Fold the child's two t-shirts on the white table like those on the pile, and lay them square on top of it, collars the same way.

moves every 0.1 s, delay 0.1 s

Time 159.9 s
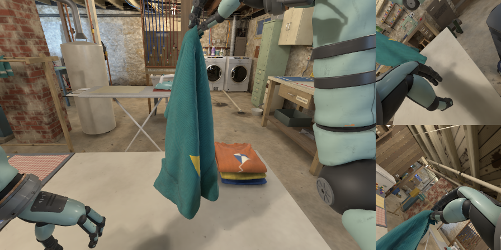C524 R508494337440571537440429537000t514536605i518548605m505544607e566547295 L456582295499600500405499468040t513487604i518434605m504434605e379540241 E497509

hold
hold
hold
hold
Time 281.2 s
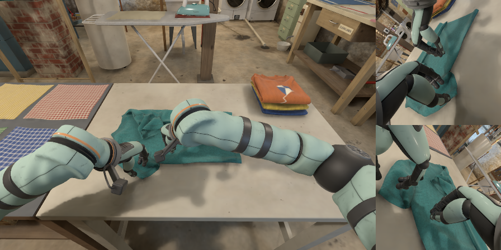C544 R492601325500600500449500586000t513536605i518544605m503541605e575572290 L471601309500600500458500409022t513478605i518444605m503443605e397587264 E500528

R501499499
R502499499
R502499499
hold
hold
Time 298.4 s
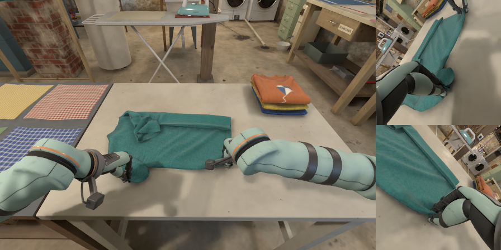C544 R533610321500600500506500600001t513529605i520542605m504543605e604573279 L463606306500600499452499412000t512466606i516455606m504458605e390588255 E500528

R501492502498500500500 L501483509498496501500
R501491502 L501482510498495501500e507488517
R500491503498500500500 L502482512498494501500
R500491504 L502483514497493502500
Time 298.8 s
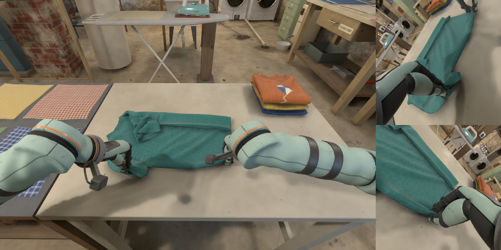C544 R533608322500600497506503600001t513530605i520542605m504543605e603570280 L463599311498600496458495409000t512466606i516455606m504458605e392581262 E500528

R501492505498500501500 L502483516496491502500
R501493507497500501500 L502483518496490502500
R501493508497500500500 L502485519496490501500
R500494508497500500500 L502488521496490501500
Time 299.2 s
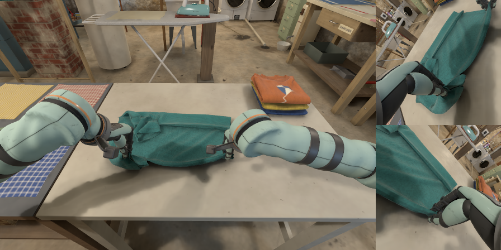C544 R533605325499600493506507600001t513530605i520542605m504543605e602568281 L463592318497599489471488405000t512466606i516455606m504458605e396572271 E500529

R500495508497500500500 L503491522495489501500
R501496509496500500500 L503493524494489501500
R501497509496500501500 L502494525495489501500e520492516
R501498509497500501500 L502496525495489501500e521495515
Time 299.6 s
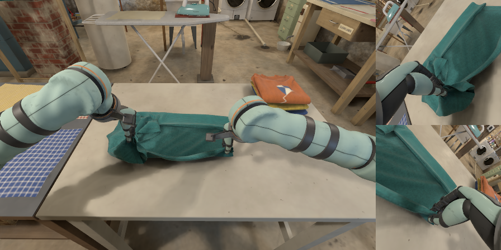C544 R533603329499599487506513599001t513529605i520542605m504543605e600567282 L464589329498598480488479403000t512466606i516455606m504458605e404566279 E500529

R501499508497500500500 L502499524495489501500
R500500508496500500500 L502503523495489500500
R500500508496500500500 L501506523495489500500
R501501507497500500500 L501508522496490500500
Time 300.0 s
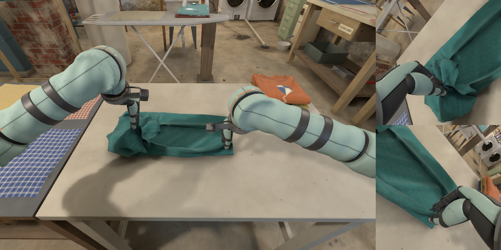C544 R533604333499598481506519598001t513529605i520542605m504543605e598566284 L465590340501596471504471405000t512466606i516455606m504458605e412564284 E500528

R501501507497500500500 L501510521496491500500
R501501506m500494498 L501510519496492499500
R500502505498500501500 L501511516497493499500
R500502504498500501500 L501512515498494499500
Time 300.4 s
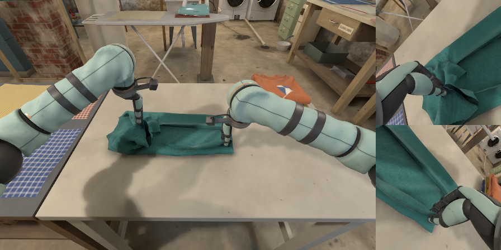C544 R533605337499597477506523597001t513529605i520542605m504543605e596567285 L466595349507593464517463408000t512466606i516455606m504458605e421564288 E500528

R500502503498500500500 L501512514497495500500
R500502502498500500500 L501512512497495500500
R501502502498500500500 L501512510498495499500
R501501501 L501508507499496499500
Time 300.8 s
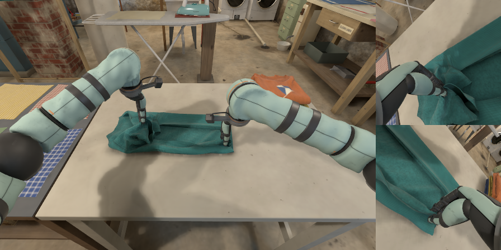C544 R533607338498596473506527596000t513529605i520542605m504543605e594567285 L466601355510591460524458412000t512466606i516455606m504458605e428564290 E500528

R500499500 L500503502
hold
L500498498
hold
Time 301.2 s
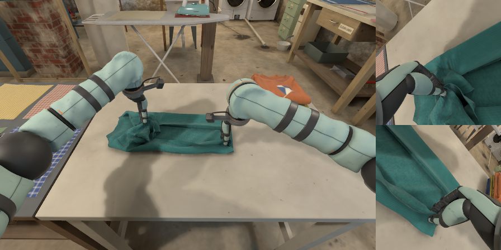C544 R534607339498596473506527596000t513529605i520542605m504543605e594567285 L466602357512591460526458413000t512466606i516455606m504458605e429564290 E500528

hold
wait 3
L500498502
R500498500 L500498505501500500500
R500499501 L501497507502500501500
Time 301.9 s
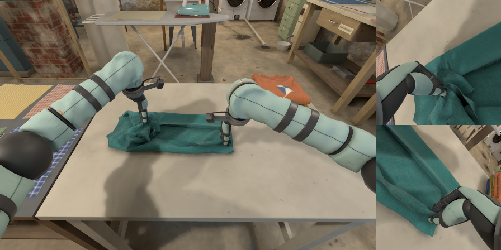C544 R534607339498596473506527596000t513529605i520542605m504543605e594567285 L467602358512591460526458413000t512466606i516455606m504458605e431564291 E500528

L501497508502500501500
R500498500 L501497508502500501500
R500498500 L501498507502500500500
R500498500 L501498507503500500500
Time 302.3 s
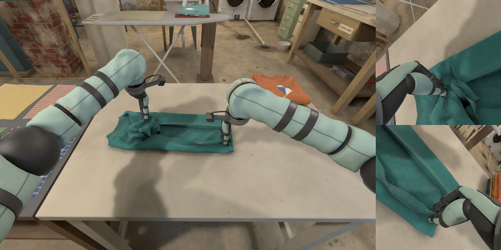C544 R534607340498596473506527596000t513529605i520542605m504543605e594568285 L467602363511592462526460412000t512466606i516455606m504458605e435562292 E500528

R499498500 L501497506
R499498500
hold
hold
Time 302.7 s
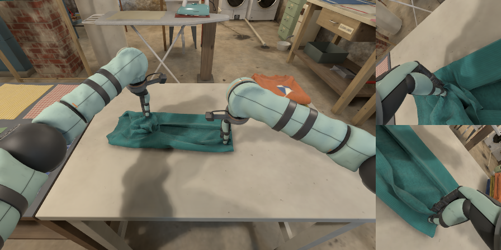C544 R533607340498596473506527596000t513529605i520542605m504543605e593567286 L467602365511593464526462411000t512466606i516455606m504458605e437561292 E500528

hold
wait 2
L499498497
hold
hold
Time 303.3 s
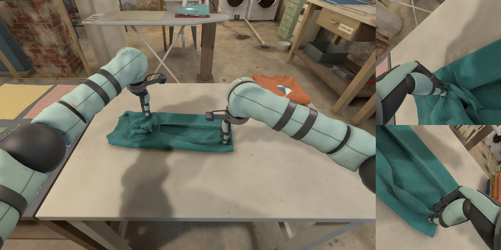C544 R533607340498596473506527596000t513529605i520542605m504543605e593567286 L467602365511593464526462411000t512466606i516455606m504458605e436561292 E500528

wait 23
L500499498
R500499500 L500501499
L500504499
R500499501 L501505500
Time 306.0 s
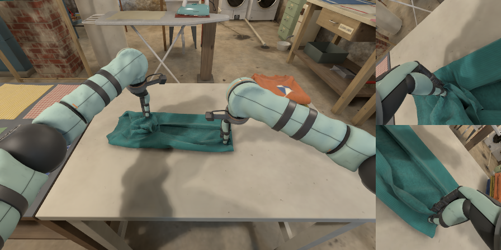C544 R534607340498596473506527596000t513529605i520542605m504543605e593568286 L467603365511593464526462411000t512466606i516455606m504458605e437561292 E500528

R500500501 L500504500
R500499500 L500502499
hold
hold
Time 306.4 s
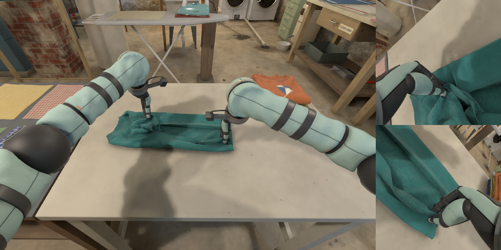C544 R534608341498596473506527596000t513529605i520542605m504543605e593568286 L467605366511593464526462411000t512466606i516455606m504458605e438561292 E500528

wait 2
R500499500t501519493i497492497m500496498 Lt503479492i501512495m500504497
Rt500508496i498501499m500504499 L500499499t502492497i501502498m500496499
R500498500t500496499i499511501m500512500 Lt501507498i501490500m500488500
R500498501t500491499i499515500m500514500 L500499499t500513499i499486500m500486501
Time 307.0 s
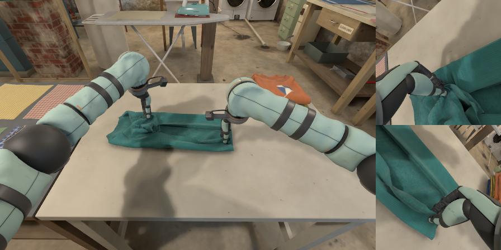C544 R534608341498596473506527596002t513530605i518544605m504545605e593568286 L467605366511593464526462411000t512466606i518454606m503456604e439561292 E500528

Rt500489500i499514499m500512500 Lt501516499i500487499m500488501
R500499500t500493500i500507499m500505500 L500499499t500510499i500494499
R500499500t500498500i500502500 L500499499t500504500m500498500
R500498501
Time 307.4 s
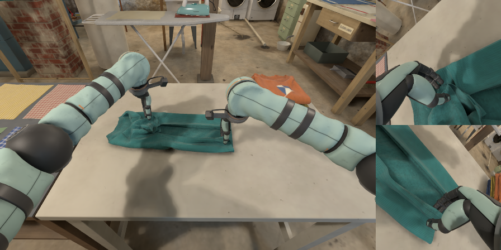C544 R534608342498596473506527596025t513521604i518558605m504558605e592568286 L468606367511593464526462411025t513479604i518442605m503442605e440561292 E500528

R500498501 L501499498t500499500
L500499499t500499500
hold
hold
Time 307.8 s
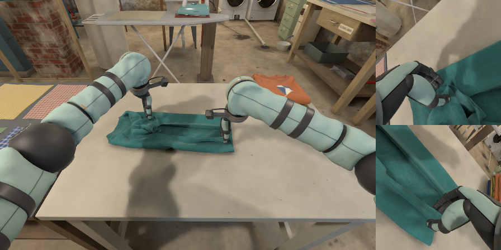C544 R534608343498596473506527596024t513521604i518558605m504558605e592568286 L468606368511593464526462411024t513479604i518442605m503442605e441560293 E500528

R500498499
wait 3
R500500505 L501499501503501501500
R501501511 L502499505505503502500
R501500514501500500500 L502498509506504502500
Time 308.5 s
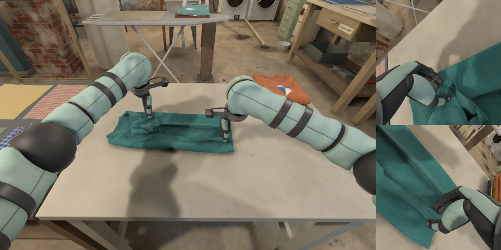C544 R534608345498596473506528596024t513521604i518558605m504558605e591568287 L468606369509594467525466409024t513479604i518442605m503442605e442560293 E500528

R501498515502500500500 L502496510507504501500
R501496513503500500500 L502492508508505501500
R500494510505500499500 L500488506508506501500
R500490506506500499500 L497483502508508501500
